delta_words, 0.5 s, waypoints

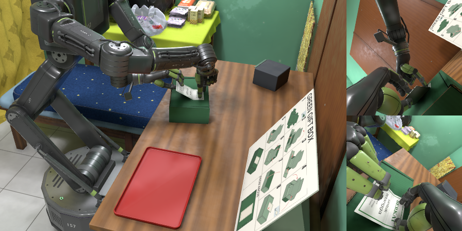R 117 730 1219, 0 100 -1, 19 1 98, 30, tips 16 24 125, 24 69 125, 7 69 125, -10 40 66, -22 39 60. L 32 705 1225, 80 57 21, -60 79 15, 10, tips 17 -33 124, 24 -58 125, 7 -58 125, -10 -43 56, -22 -42 51. Base. Camera 1615, 1 57 82, 100 -2 0

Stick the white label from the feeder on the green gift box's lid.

R left 2 down 14 near 1 tipaway 0 close 1t497503499i500504501m500502501r500500499l500500500 L left 26 up 5 near 1 tipaway 0 close 7t494493498i500499500m500501500r500500500l501500500 B500500500
